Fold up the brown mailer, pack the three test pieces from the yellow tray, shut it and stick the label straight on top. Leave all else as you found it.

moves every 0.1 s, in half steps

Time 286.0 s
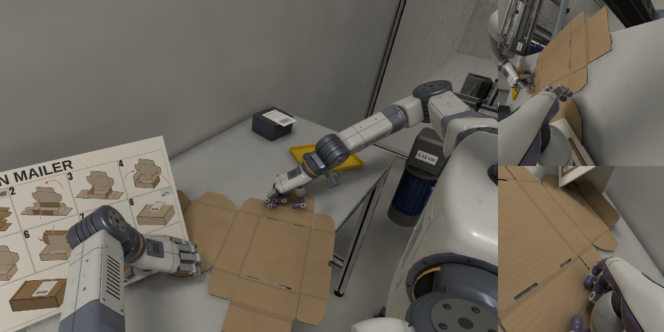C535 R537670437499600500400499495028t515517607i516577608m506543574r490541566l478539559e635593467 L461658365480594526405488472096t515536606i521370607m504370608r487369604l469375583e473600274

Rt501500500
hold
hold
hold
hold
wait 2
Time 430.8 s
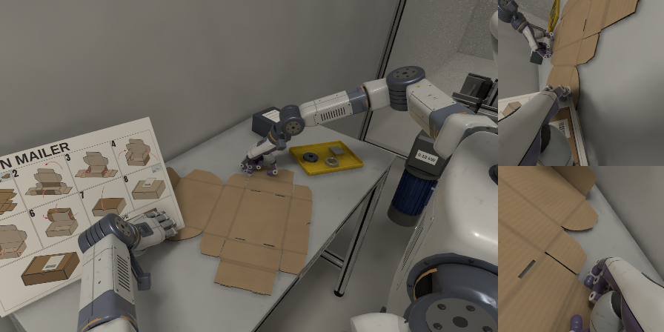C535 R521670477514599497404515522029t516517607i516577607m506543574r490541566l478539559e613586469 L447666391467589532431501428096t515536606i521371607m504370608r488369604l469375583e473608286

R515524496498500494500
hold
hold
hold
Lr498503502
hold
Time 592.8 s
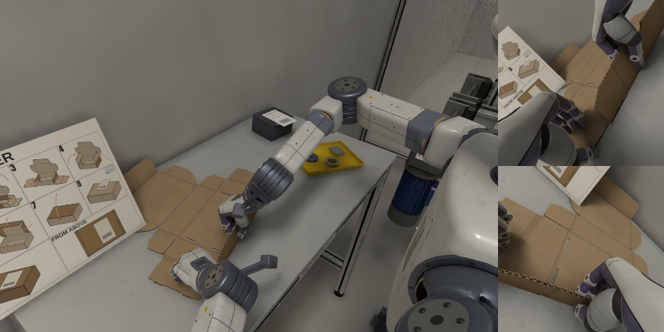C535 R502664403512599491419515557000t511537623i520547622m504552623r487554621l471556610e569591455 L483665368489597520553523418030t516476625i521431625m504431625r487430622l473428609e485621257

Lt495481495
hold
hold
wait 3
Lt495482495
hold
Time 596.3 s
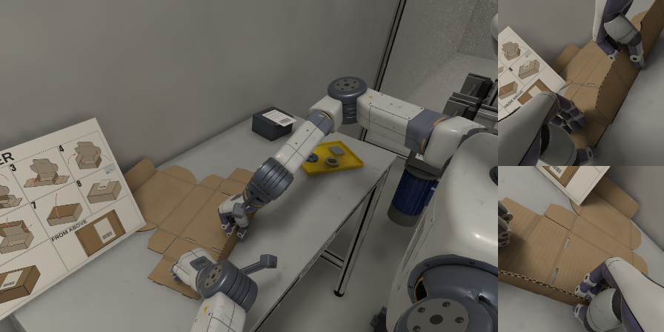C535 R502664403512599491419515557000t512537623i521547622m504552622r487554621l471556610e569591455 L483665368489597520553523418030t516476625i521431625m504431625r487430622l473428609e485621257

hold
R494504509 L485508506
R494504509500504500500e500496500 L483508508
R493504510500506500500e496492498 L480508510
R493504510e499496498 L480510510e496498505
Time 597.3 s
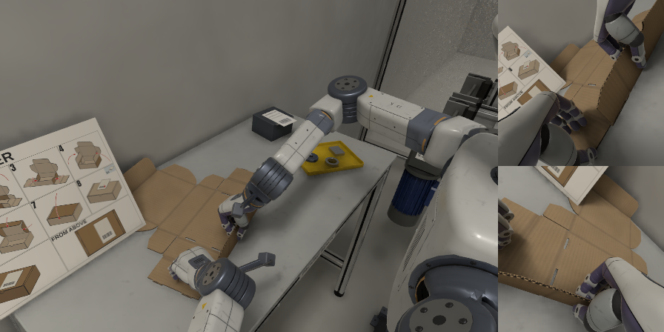C535 R502664403512599491420515558000t512537623i520547622m504552623r487554621l471556610e569590454 L482664369489597520553523418033t516479625i521431625m504431625r487430622l473428609e484620258

Lt494480496
Ri498488493m501495497
Rt509538479i498489494m501496498 Lt494479495
Lt494479495
Ri498490495m501495497 Lt494478495
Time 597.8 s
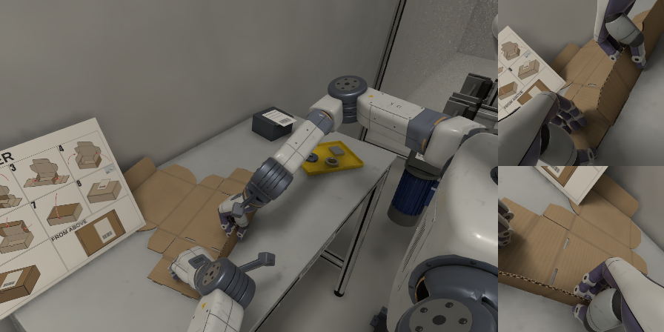C535 R502664403512599491420515558000t512537623i522547622m504552623r487554621l471556610e569590454 L482664369489597520553523418033t516479625i521431625m504431625r487430622l473428609e484620258

hold
Ri497493496m500494497
Ri495497498m500494497l499498499 Lt494478494
Ri496495497
Ri497489494m501495497l500497499 Lt494478494
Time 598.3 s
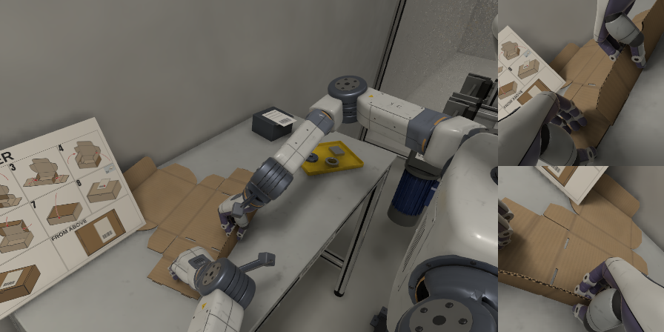C535 R502664403512599491420515558000t512537623i521548623m504552623r487554621l471556610e569590454 L482664369489597520553523418032t516478625i521431625m504431625r487430622l473428609e484620258

Ri498486492m501494497
Ri497489494
Ri496493496m500494497
R493504510i498488494
Ri498486493
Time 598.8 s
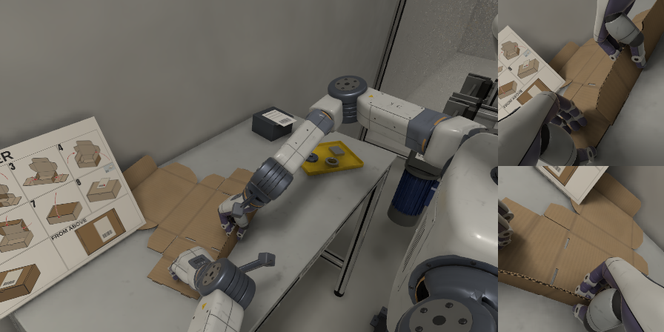C535 R502664403512599491420515558000t512537623i520548622m504552622r487554621l472556610e569590454 L482664369489597520553523418031t516477625i521431625m504431625r487430622l473428609e484620258

Ri499485491 Lt494478494
Ri499484491
Ri498487493m500495498
Ri498488493
hold
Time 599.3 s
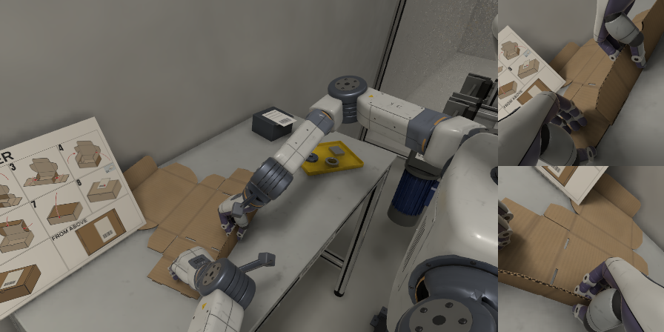C535 R502664403512599491420515558000t512537623i522547622m503551623r487554621l472555610e569590454 L482664369489597520553523418031t516477625i521431625m504431625r487430622l473428609e484620258

hold
Ri498489494m501496498
hold
Ri498487493
Ri500484491m501495497
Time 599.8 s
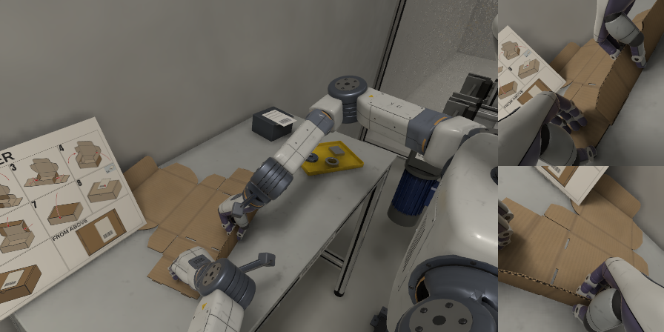C535 R502664403512599490420515558000t512537623i520547622m504551623r487554621l471555610e569590454 L482664369489597520553523418031t516477625i521431625m504431625r487430622l473428609e484620258

hold
Ri499487493
Ri499486492m500494497l499498500
hold
Ri499485491 Lt495479494
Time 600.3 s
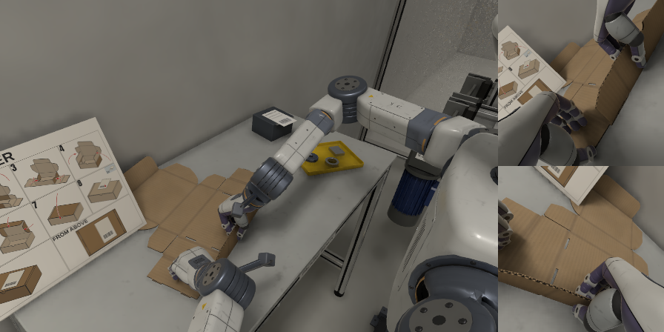C535 R502664403512599490420515558000t512537623i520547622m504551622r487554621l471555610e569590454 L482664369489597520553523418031t516476625i521431625m504431625r487430622l473428609e484620258

Ri499486492m501495498
Lt495480494
Ri498488493
Ri499487493m500494497
R493504510500504500500 L483510510
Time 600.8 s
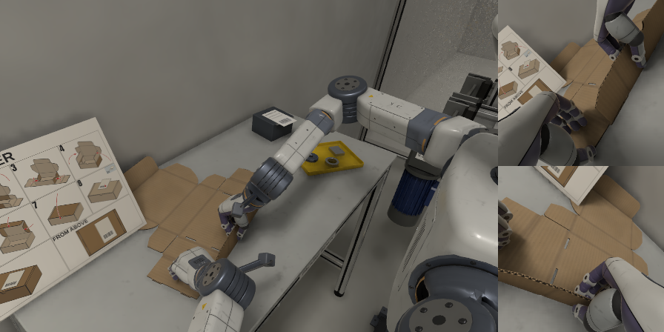C535 R502664403512599491420515558000t512537623i521547622m504551623r487554621l471555610e569590454 L482665369489597520553523418030t516476625i521431625m504431625r487430622l473428609e484620258

R491504512i498488494 L481510512
R491504514500506500500i499485492m501495497 L480510513
L480510513
R491504514i499487493
Ri498489494m500495497 Lt495478494
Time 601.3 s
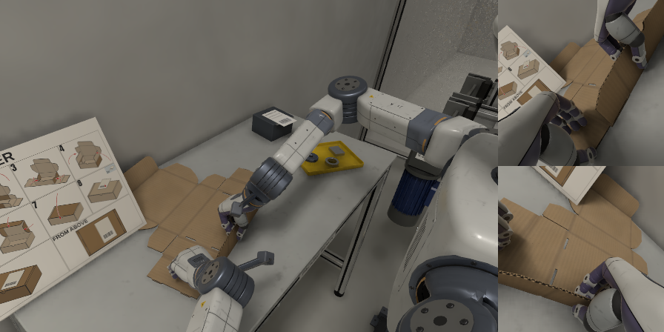C535 R502664404512599490421515559000t512536623i521547622m505551622r487554621l472556610e569590454 L482664370489597520553523418033t516478625i521431625m504431625r487430622l473428609e484620259

Ri499488493m500494497
Lt495477494
Ri498489494m500495497
Ri499486492 Lt495476494
Ri500485492
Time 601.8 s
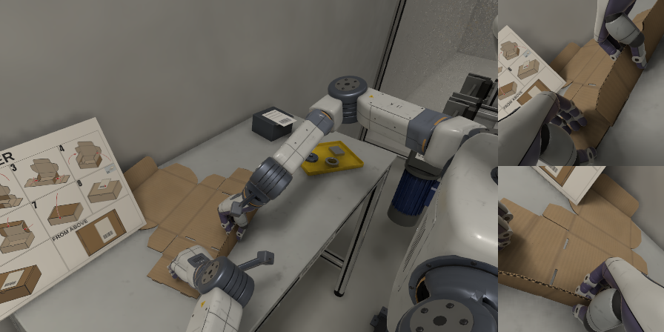C535 R502664404512599490421515559000t512536623i521547622m504551622r487554621l472556610e569590454 L482664370489597520553523418033t516478625i521431625m504431625r487430622l473428609e484620259

Ri499487493m501496498
Ri498489494
Ri499487493 Lt495475493
Ri498489494m500494497
Ri497492496
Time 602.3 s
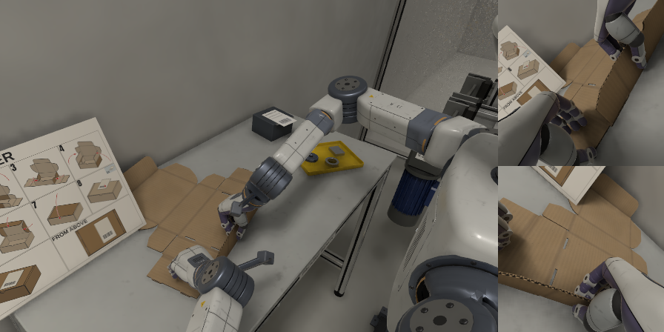C535 R502664404512599490421515559000t512536623i521547622m504551622r487554621l472556610e569590455 L482664370489597520553523418032t516478625i521431625m504431625r487430622l473428609e484620259

Ri498488493 Lt495475493
Ri499487493m500495498
Ri499486492
Ri498489494
Ri499488494m501496498
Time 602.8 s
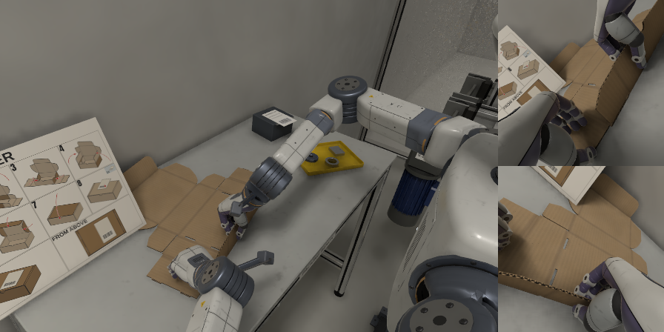C535 R502664404512599490421515559000t512536623i522546622m504551623r487554621l472556610e569590455 L482664370489597520553523418032t516478625i521431625m504431625r487430622l473428609e484620259

Ri498490495
hold
Ri499485492m500494497
Ri500484491
Ri499485491m500495497
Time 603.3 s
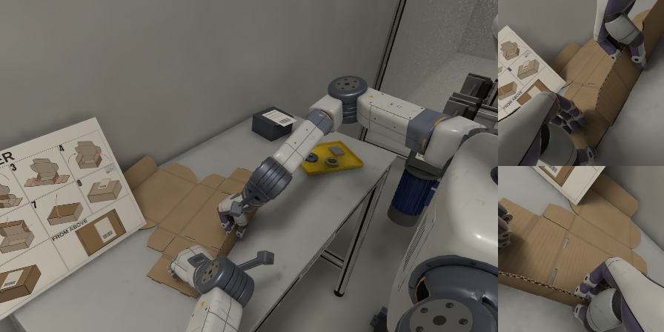C535 R502664404512599490421515559000t512536623i521546623m503551623r487554621l471556610e569590455 L482664370489597520553523418032t516477625i521431625m504431625r487430622l473428609e484620259

Ri499488493
hold
hold
hold
Ri499486492m501496498
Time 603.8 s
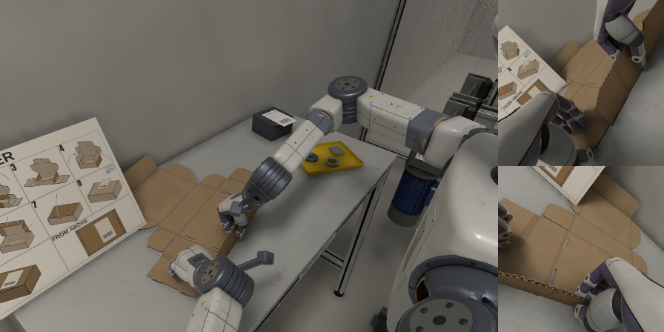C535 R502664404512599490421515559000t512537623i520547622m503551622r487554621l471556610e569590455 L481664370489597520553523418031t516477625i521431625m504431625r487430622l473428609e484620259

hold
hold
Ri499488494m500495498
hold
Ri499487493m500495497
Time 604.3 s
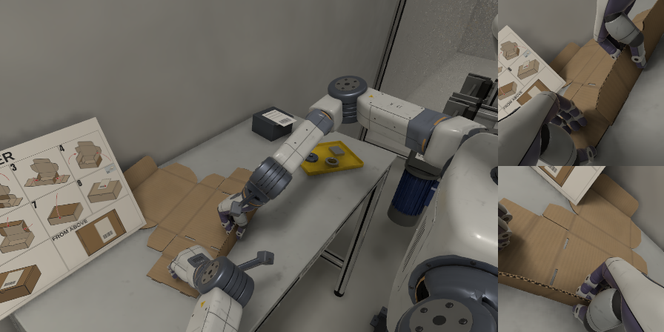C535 R502664404512599490421515559000t512537623i519547623m503551623r487554621l471556610e569590455 L481664370489597520553523418031t516477625i521431625m504431625r487430622l473428609e484620259

Ri500484491
Lt495477494
Ri499486492m501496498l499498499
hold
Ri499488493
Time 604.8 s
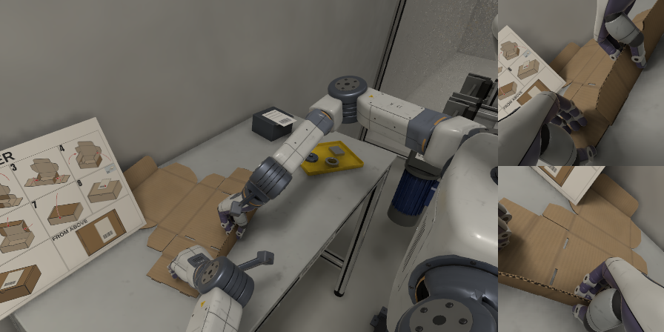C535 R502664404512599490421515560000t512537623i521547623m504552622r487554621l471556610e569590455 L481664370489597520553523418030t516476625i521431625m504431625r487430622l473428609e484620259

Ri498489494m501495498
hold
Rm500494497l499497499
Ri497494497 Lt494478494
Ri496496498
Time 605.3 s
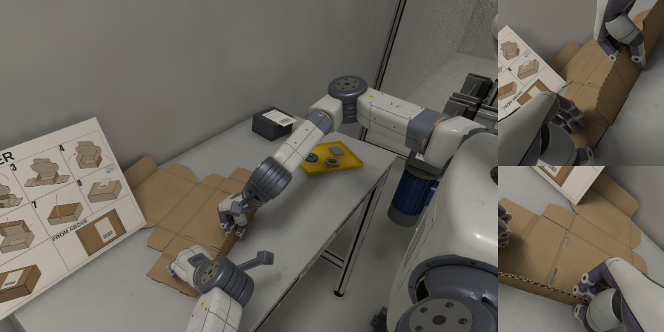C535 R502664404512599490421515559000t512537623i523547623m504552623r487554621l471555610e569590455 L481664370489597520553523418030t516476625i521431625m504431625r487430622l473428609e484620259

Ri496495497m501495497l499498500
Ri498490495 Lt494479494
R493504510i499486492 L480510510
R491504512499506498500i498488494m500494497 L478510511
R490504513i496493496 L477510512
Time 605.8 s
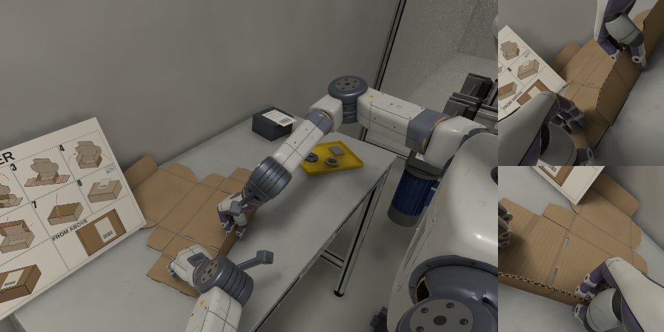C535 R501664404512599490421516560000t512537623i519547623m504551622r487554621l471556610e569590455 L481664371489597520553523418031t516477625i521431625m504431625r487430622l473428609e484620259

R489504516500506500500i499486492 L475510514
Ri500484491
Rm501495498
Ri499487493
Ri499488493
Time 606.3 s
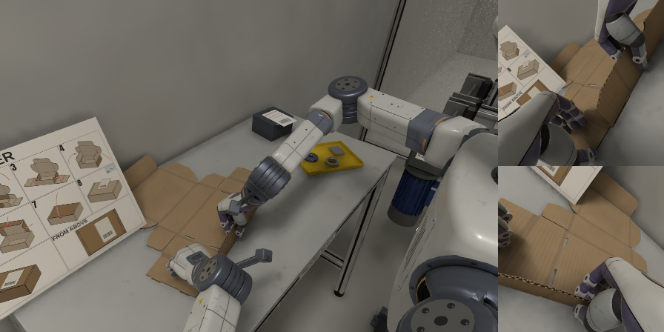C535 R501664405512599490422516560000t512536623i521546622m505551623r487554621l472556610e569590455 L481664371489597520553522418033t516479625i521431625m504431625r487430622l473428609e484620260

Rm500495497 Lt494475493
Ri499488494m500494497
hold
Ri499487492m500495497 Lt494474492
Ri500485491
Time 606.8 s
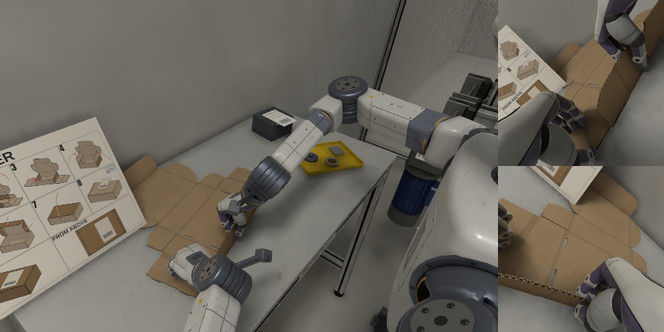C535 R501664405512599490422515560000t512536623i520546622m504551623r487554621l471556610e569590454 L481664371489597520553522418033t516479625i521431625m504431625r487430622l473428609e484620260

Ri500486492
Ri499489494 Lt494473492
hold
Ri499487493m501495498
Lt494473492
hold
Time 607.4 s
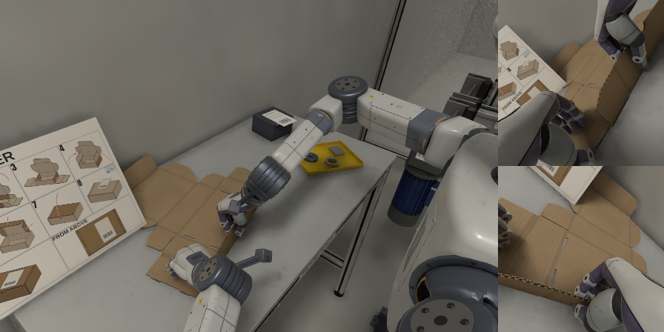C535 R501664405512599490422515560000t512536623i521546622m505551623r487554621l472556610e569590455 L481664371489597520553522418033t516478625i521431625m504431625r487430622l473428609e484620260

Ri498489494m500494497
Ri498490495
Ri498491495
Ri497495497m500495497
Ri496497498
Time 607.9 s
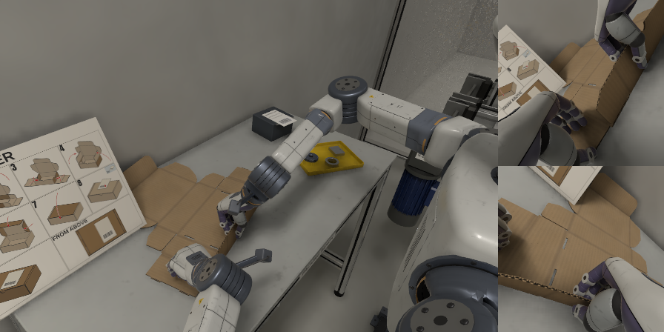C535 R501664405512599490422515560000t512537623i522547622m504552623r487554621l472556610e569590455 L481664371489597520553522418033t516478625i521431625m504431625r487430622l473428609e484620260

Ri497494496 Lt493473492
Ri498489494
Ri498488494m501495498
Ri499487494
Lt493473492
